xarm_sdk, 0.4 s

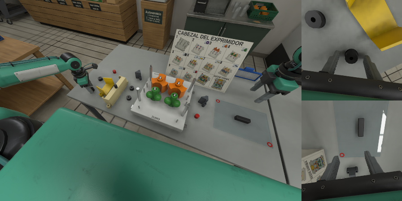R 541 -346 1000, -1 0 -100, -100 -9 1, 59. L 418 545 843, 0 0 -100, -76 -65 0, 57. Base. Camera 120 23 1387, 51 17 -84, 32 -95 0
right.set_servo_cartesian([541.3, -345.8, 1000.1, 179.7, 0.0, -85.1])
right.set_gripper_position(457)
left.set_servo_cartesian([418.2, 545.2, 842.9, -180.0, 0.0, -49.5])
left.set_gripper_position(438)
base.move(0.0, 0.0, 0.0)

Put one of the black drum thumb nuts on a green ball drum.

right.set_servo_cartesian([541.0, -345.7, 1000.2, 179.7, 0.1, -85.0])
left.set_servo_cartesian([418.1, 545.4, 836.8, -179.9, -0.1, -49.6])
base.move(-0.2, 0.0, 0.0)
